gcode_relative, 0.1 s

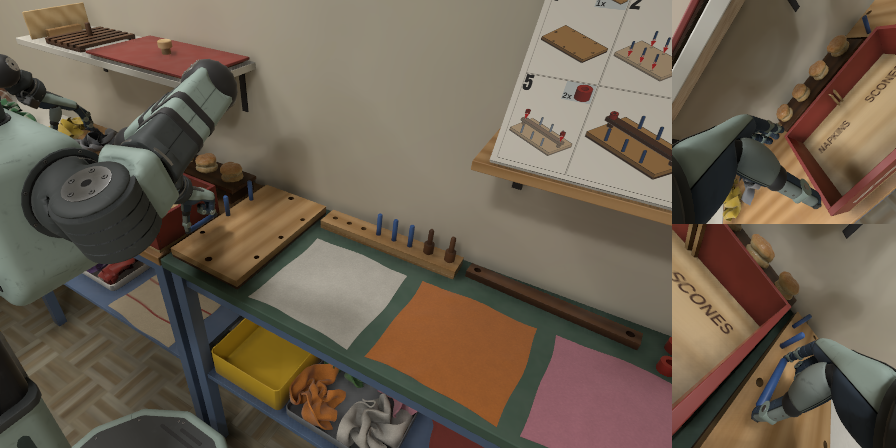R 409 51 63, 1 0 -100, 100 -2 1, 49, tips 12 -2 105, 13 82 106, 5 38 53, -8 36 47. L 361 423 208, 0 0 -100, -100 0 0, 81, tips 13 10 103, 18 -89 104, 3 -89 105, -11 -90 102. Base. Camera -165 -699 694, 69 44 -58, 55 -84 2

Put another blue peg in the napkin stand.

T1 G91 G1 X3.7 Y-9.9 Z0.2 A0.0 B0.0 C-0.6 S34.3
